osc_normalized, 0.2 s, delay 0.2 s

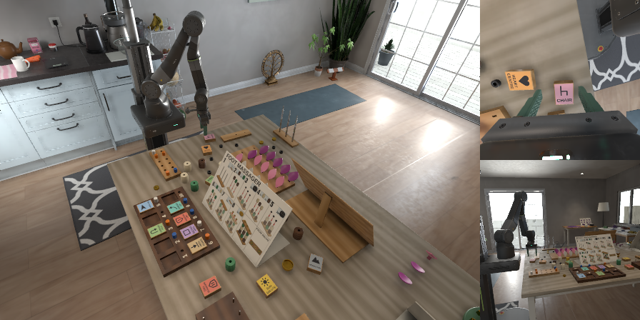R 283 194 89, 0 -1 -100, -98 22 0, 72. Base. Camera 1558 -399 1042, -63 43 -65, 54 84 3

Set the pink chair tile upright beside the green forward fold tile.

[-0.003, 0.016, -0.085, 0.000, 0.000, 0.000, -0.31, 0.000, 0.000, 0.000]
